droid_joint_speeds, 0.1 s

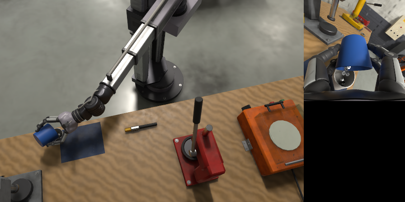R joints 87 172 172 -68 -35 128, -21 -1031 110, -48 -85 -22, -79 31 53, 59, tips 19 -38 146, 18 36 147, -18 37 146, -18 -38 146. Torso joints 734. Camera 498 -1049 1069, -20 38 -90, 85 52 3

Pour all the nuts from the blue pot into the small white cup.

[0.00, -0.004, -0.004, 0.05, 0.00, 0.50, 0.65, 0.000, 0.000, 0.000, 0.000, 0.000, 0.000, 0.000, 0.000, 0.000, 0.000, 0.000, 0.000, 0.013]
